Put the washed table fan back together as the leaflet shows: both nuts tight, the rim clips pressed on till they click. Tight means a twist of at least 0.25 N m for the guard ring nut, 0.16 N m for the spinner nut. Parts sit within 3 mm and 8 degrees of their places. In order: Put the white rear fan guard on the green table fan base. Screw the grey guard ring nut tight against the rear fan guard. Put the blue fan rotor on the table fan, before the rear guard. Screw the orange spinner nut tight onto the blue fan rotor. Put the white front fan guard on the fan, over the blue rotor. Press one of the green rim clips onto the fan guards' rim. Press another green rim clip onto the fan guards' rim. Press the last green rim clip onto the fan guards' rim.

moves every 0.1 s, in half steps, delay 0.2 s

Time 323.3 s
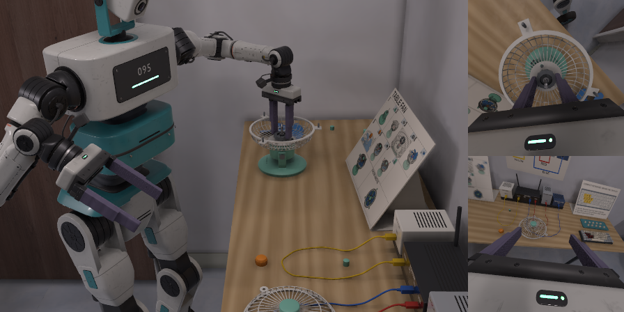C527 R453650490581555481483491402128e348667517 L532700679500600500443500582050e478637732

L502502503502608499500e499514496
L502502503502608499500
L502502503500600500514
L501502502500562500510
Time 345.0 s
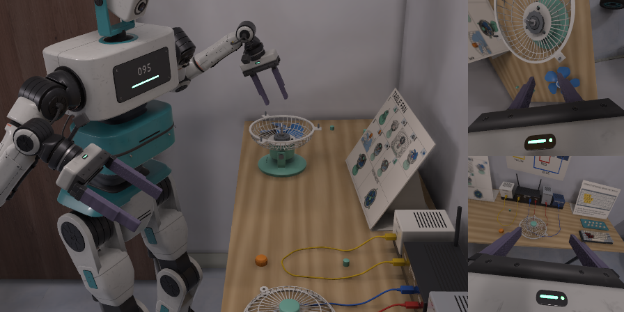C527 R453650490581555481483492402128e348667517 L531685718541591499409540507060e440664721

L500534540464432482500e477558432
L500536540461432481500e483554430
L501540542459434481500
L501544542457436482500
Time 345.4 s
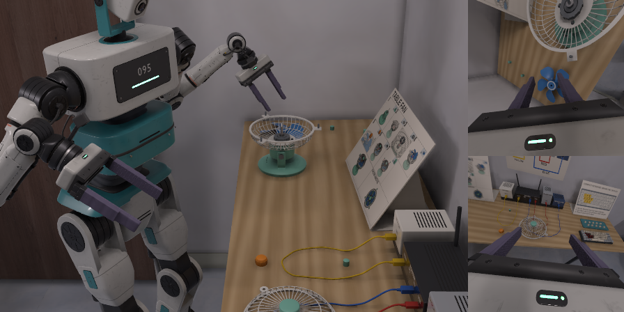C527 R453650490581555481483491402128e348667517 L531693727553585500427546449060e435677707

L499548543454438482500
L499548543453440483500e514536435
L498546541453444483500e523530443
L500542537455450483500
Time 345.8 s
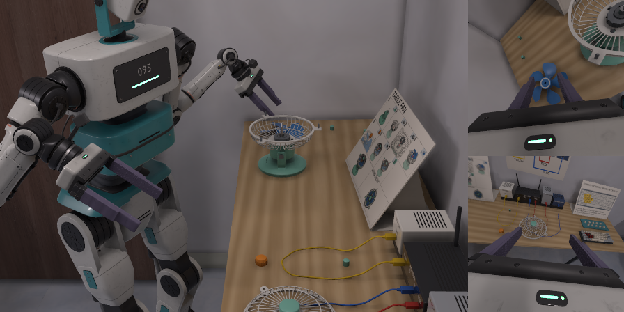C527 R453650490581555481483491402128e348667517 L530703736565576499468526409060e436685692

L499534528464460489500
L500522520477474492500
L498512511489486496500
L500504503497496500500
